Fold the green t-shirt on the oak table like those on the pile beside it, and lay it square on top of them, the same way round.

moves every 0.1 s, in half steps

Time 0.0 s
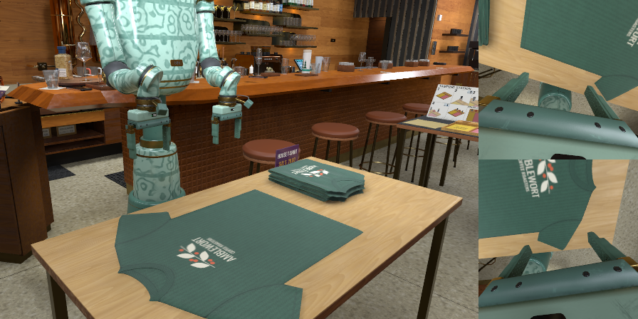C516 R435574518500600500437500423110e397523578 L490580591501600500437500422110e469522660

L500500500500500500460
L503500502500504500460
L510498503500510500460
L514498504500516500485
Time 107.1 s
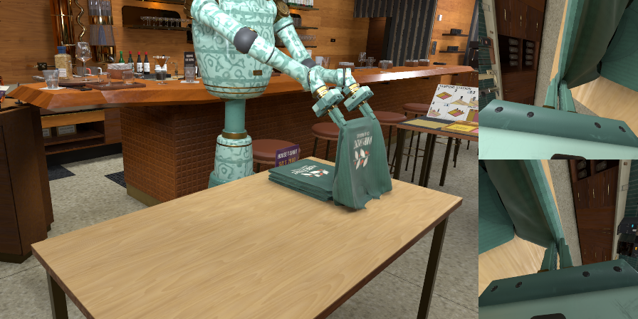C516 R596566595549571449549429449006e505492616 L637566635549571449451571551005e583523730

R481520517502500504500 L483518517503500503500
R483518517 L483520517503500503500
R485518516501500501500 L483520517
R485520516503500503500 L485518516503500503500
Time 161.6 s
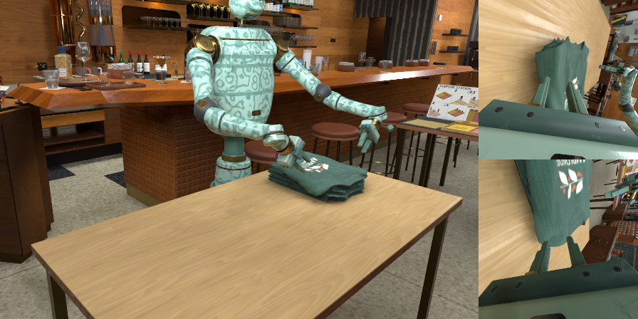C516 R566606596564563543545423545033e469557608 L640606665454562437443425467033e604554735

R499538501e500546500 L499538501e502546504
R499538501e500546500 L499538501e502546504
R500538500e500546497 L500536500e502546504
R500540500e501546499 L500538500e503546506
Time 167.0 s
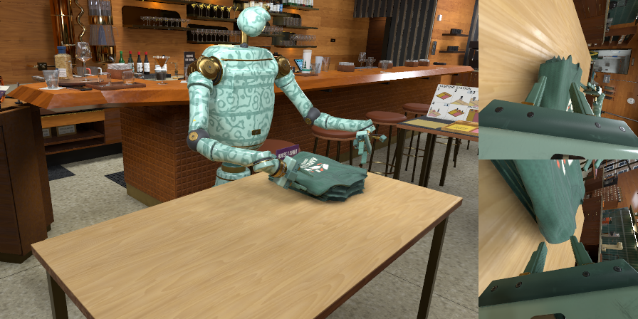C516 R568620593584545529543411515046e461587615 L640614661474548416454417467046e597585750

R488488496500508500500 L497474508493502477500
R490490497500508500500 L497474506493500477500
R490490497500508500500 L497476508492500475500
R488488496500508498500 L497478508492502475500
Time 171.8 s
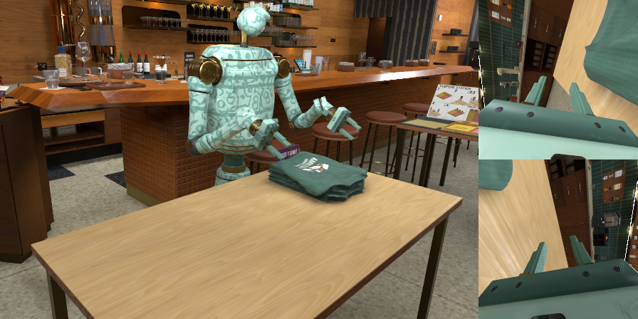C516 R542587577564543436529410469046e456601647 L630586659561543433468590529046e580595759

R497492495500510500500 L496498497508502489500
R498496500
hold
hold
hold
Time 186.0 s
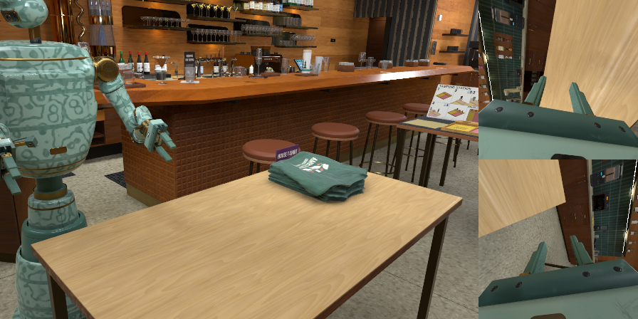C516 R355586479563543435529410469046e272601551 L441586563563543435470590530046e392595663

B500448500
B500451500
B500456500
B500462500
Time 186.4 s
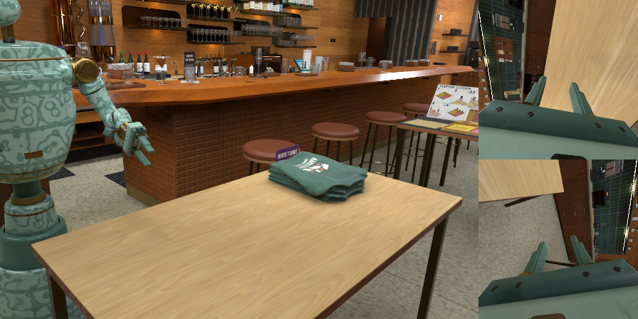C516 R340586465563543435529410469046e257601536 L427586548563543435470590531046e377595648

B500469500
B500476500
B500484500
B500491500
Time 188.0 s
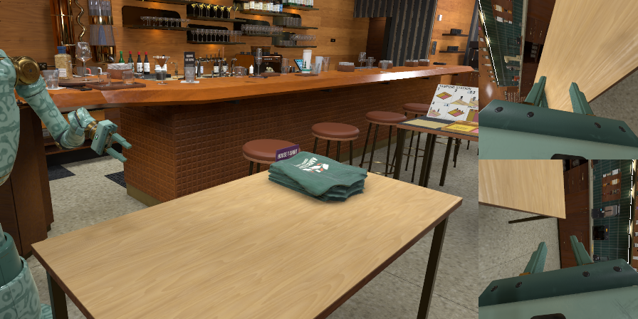C516 R358586452583543464539410483046e252601486 L405586562583543464461590516046e323595634

B504443575
B504444573
B504446570
B503449566
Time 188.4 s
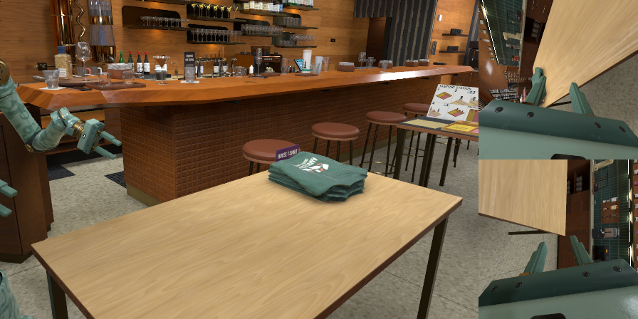C516 R371586452589543483542410491046e261601463 L394586570589543483458590508046e298595623

B502453561
B502458554
B502464546
B501471538
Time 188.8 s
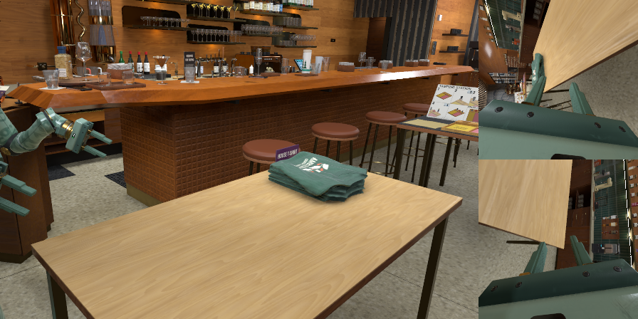C516 R381586454590543496543410498046e271601447 L385586574590543497457590501046e282595611

B500479528
B500487518
B500494508
hold
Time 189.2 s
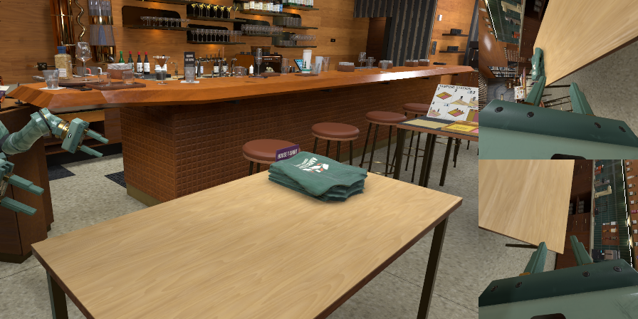C516 R384586455590543501543410500046e275601442 L382586575590543501457590499046e276595606

hold
hold
hold
hold
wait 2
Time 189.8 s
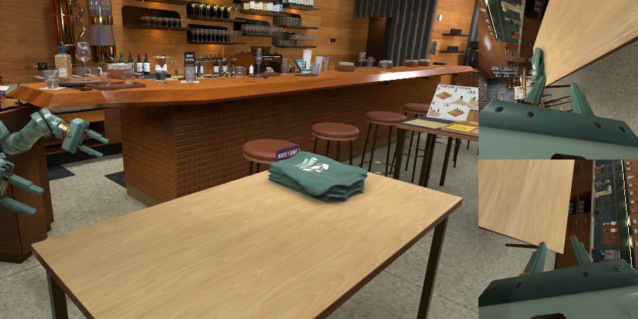C516 R384586455590543501543410500046e275601442 L383586575590543501457590499046e276595606

B500496504
B500490513
B500482523
B501473532
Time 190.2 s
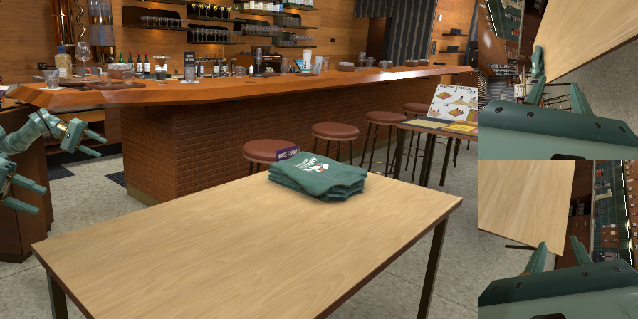C516 R386586456590543504543410501046e277601438 L380586576590543504457590498046e273595603

B501466541
B502460549
B502454556
B503449562
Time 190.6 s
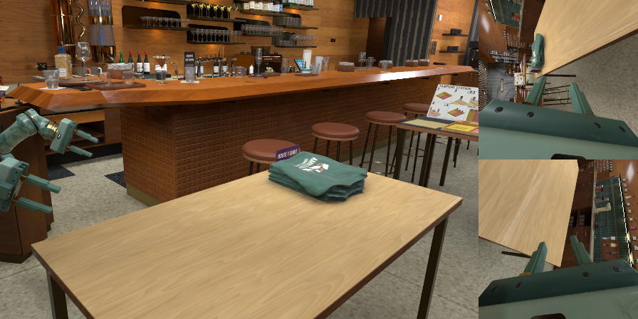C516 R394586459589543516542410507046e289601426 L372586577589543517458590492046e261595588

B503446566
B504444568
B504442570
B504442571
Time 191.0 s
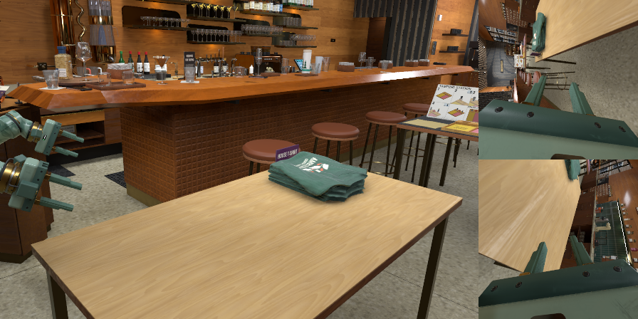C516 R404586464584543534540410515046e308601412 L359586575584543534461590484046e249595565

B503444569
B503447565
B503450561
B503454556
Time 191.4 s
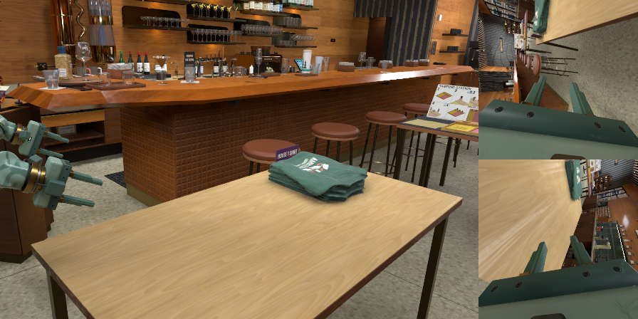C516 R414586472576543549536410523046e330601402 L348586572575543550465590476046e242595540

B502460549
B501467541
B500474532
B500481522
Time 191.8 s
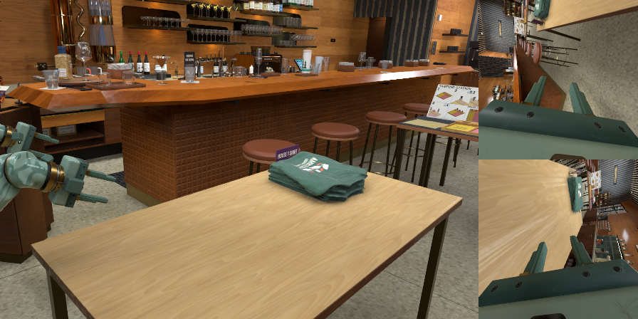C516 R419586478569543559533410527046e344601398 L341586569569543559468590472046e239595524

B500489512
hold
B500496500
B500492500
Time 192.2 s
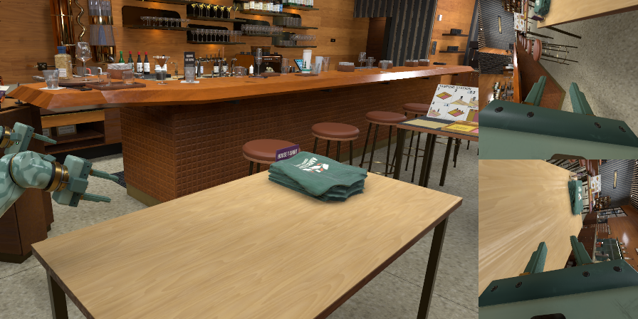C516 R420586479568543560532410528046e347601396 L340586568567543560469590471046e240595520

B500486500
B500481500
B500476500
B500472500
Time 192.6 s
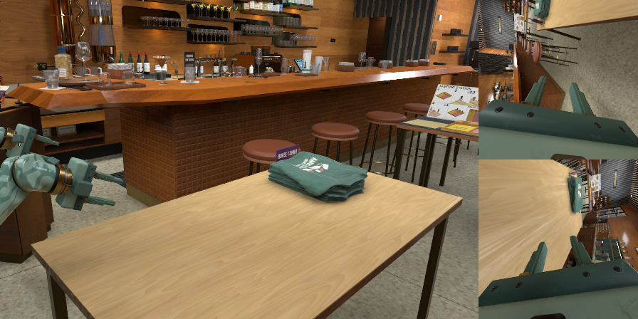C516 R425586473568543560532410528046e352601391 L345586562567543560468590471046e245595515

B500468499
B500464499
B500460500
B500456500
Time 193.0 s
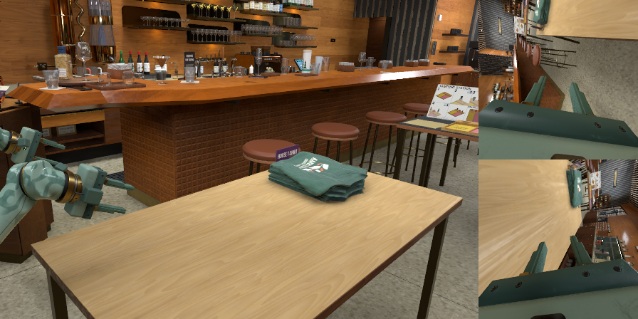C516 R435586461568543560532410528046e363601380 L355586551567543560468590471046e255595504

B500452500
B500449499
B500446499
B500444499
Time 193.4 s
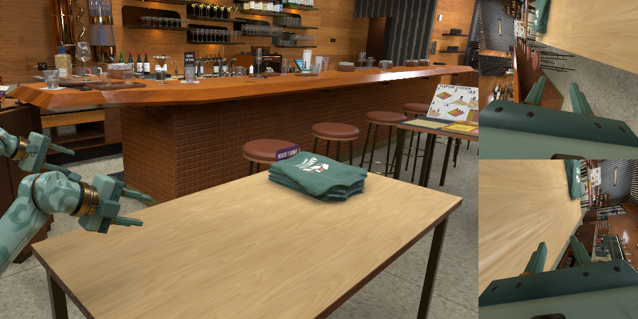C516 R450586445568543560532410528046e377601364 L370586535568543560468590471046e270595488

B500442500
B500440500
B500439500
B500438499
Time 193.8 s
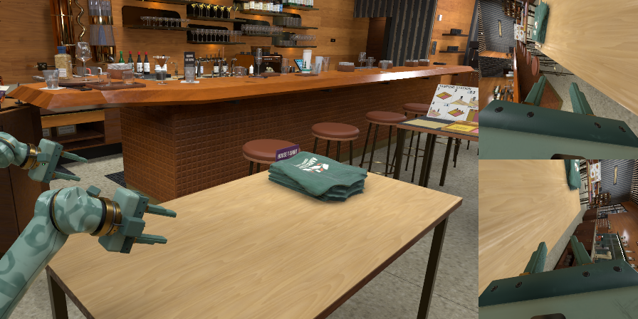C516 R467586426568543560532410528046e394601345 L387586516568543560468590471046e287595469

B500437499
B500437499
B500437500
B500438500
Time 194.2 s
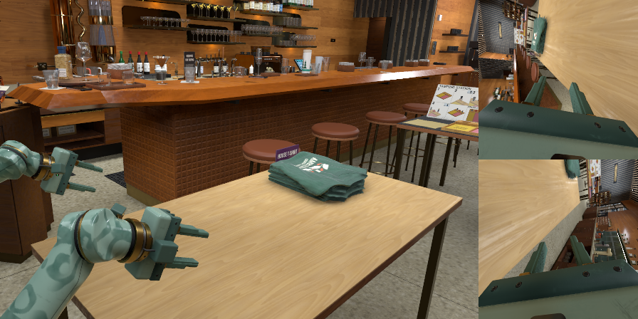C516 R485586406568543560532410528046e412601325 L406586496568543560468590471046e305595449

B500439500
B500441499
B500442499
B500444499
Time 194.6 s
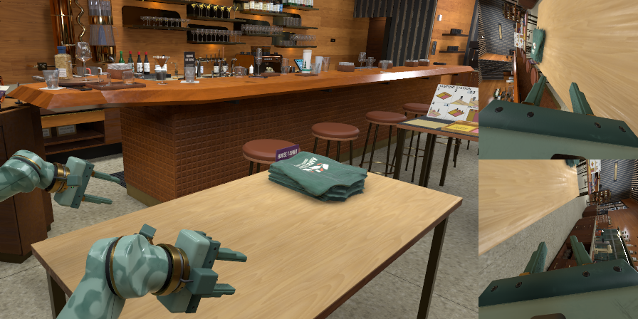C516 R502586387568543560533410528046e429601306 L423586477568543560468590471046e322595430

B500447500
B500450500
B500453500
B500457499
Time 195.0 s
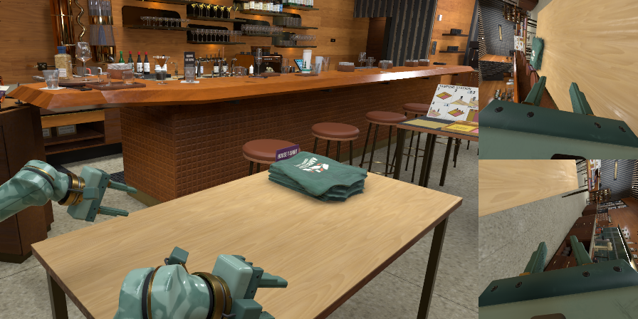C516 R517586371568543560533410528046e443601289 L438586461568543560468590471046e337595414

B500461499
B500464500
B500468500
B500473500
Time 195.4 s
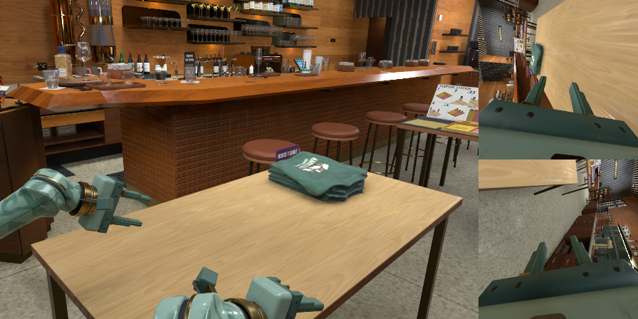C516 R527586359568543560533410528046e454601278 L448586449568543560468590472046e347595403

B500478500
B500483500
B500488500
B500492500
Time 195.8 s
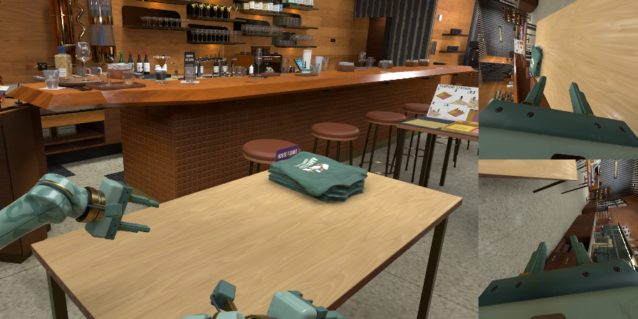C516 R533586353568543560533410528046e459601272 L453586443568543560468590472046e353595397

hold
B500497503
B500494507
B500489513
